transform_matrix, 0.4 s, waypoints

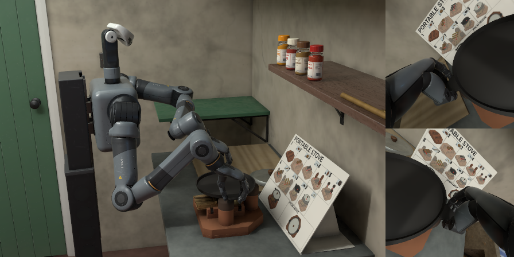R 381 -480 152, 0 0 -100, 99 -13 0, 31, tips 17 25 123, 26 75 125, 6 70 125, -14 66 121. L 415 -229 151, 1 10 -99, -99 13 0, 30, tips 16 -25 124, 26 -74 125, 6 -68 124, -14 -43 56. Base. Camera -93 -1798 845, 24 92 -31, 97 -26 -3
right matrix: 0.134 0.991 -0.003 0.381 0.991 -0.134 -0.003 -0.480 -0.004 -0.003 -1.000 0.152; gripper: 0.031; thumb: 0.017 0.025 0.123; index: 0.026 0.075 0.125; middle: 0.006 0.070 0.125; ring: -0.014 0.066 0.121
left matrix: -0.133 -0.991 0.013 0.415 -0.985 0.134 0.105 -0.229 -0.106 0.001 -0.994 0.151; gripper: 0.030; thumb: 0.016 -0.025 0.124; index: 0.026 -0.074 0.125; middle: 0.006 -0.068 0.124; ring: -0.014 -0.043 0.056
base: 0.000 0.000 0.000

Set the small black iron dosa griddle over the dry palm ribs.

right matrix: 0.133 0.991 -0.002 0.382 0.991 -0.133 -0.002 -0.478 -0.002 -0.002 -1.000 0.153; gripper: 0.036; thumb: 0.017 0.022 0.124; index: 0.026 0.078 0.125; middle: 0.006 0.073 0.125; ring: -0.014 0.069 0.121
left matrix: -0.134 -0.991 0.013 0.414 -0.986 0.135 0.103 -0.230 -0.104 0.001 -0.995 0.152; gripper: 0.034; thumb: 0.016 -0.022 0.124; index: 0.026 -0.076 0.125; middle: 0.006 -0.071 0.124
